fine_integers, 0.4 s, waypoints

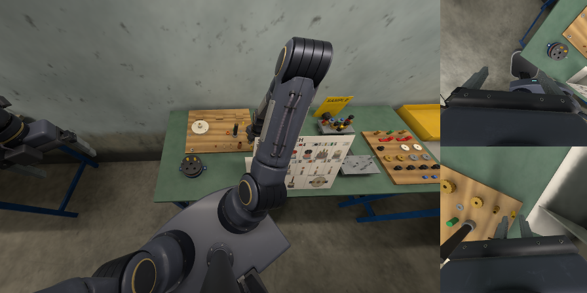R 303 -419 67, 0 0 -100, -100 -1 0, 24. L 384 225 409, 0 0 -100, 0 -100 0, 110. Base. Head -32 59. Camera 30 -36 765, 44 -27 -86, -52 -85 0
30273,-41895,6658,22312,-22073,8,2396,38421,22527,40917,-31412,0,33,11000,0,0,0,-5515,10285

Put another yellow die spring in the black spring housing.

30459,-41769,4524,22313,-22073,11,2396,38416,22516,40921,-31417,0,17,11000,9,-9,5,-5505,10276
